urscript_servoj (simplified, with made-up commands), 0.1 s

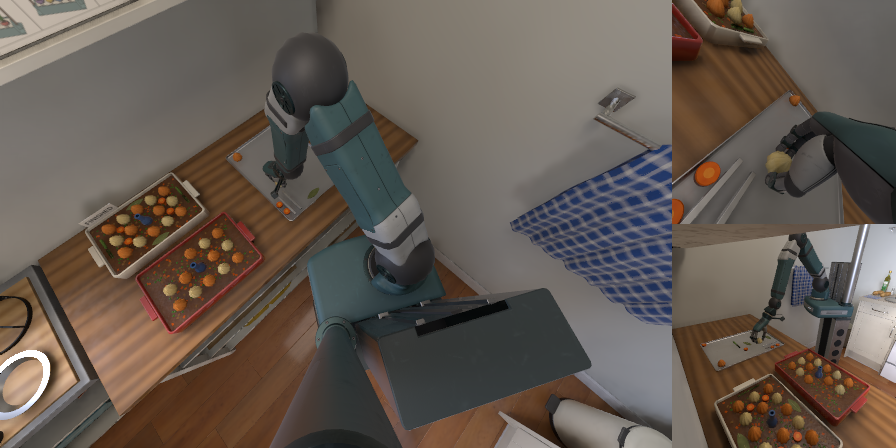R joints -29 40 123 -21 -8, 496 252 50, 6 -6 -100, 82 58 2, 29, tips 15 24 124, 22 68 125, 4 69 125. Torso joints 644. Base. Camera -6 159 790, 35 -9 -93, -25 -97 0
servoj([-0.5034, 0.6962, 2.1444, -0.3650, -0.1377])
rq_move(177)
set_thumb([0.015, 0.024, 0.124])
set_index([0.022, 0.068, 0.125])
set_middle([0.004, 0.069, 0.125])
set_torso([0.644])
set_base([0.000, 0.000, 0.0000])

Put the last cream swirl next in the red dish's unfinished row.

servoj([-0.5029, 0.6569, 2.1528, -0.3323, -0.1379])
rq_move(216)
set_thumb([0.016, 0.040, 0.120])
set_index([0.020, 0.059, 0.123])
set_middle([0.004, 0.064, 0.124])
set_base([0.000, 0.000, 0.0006])
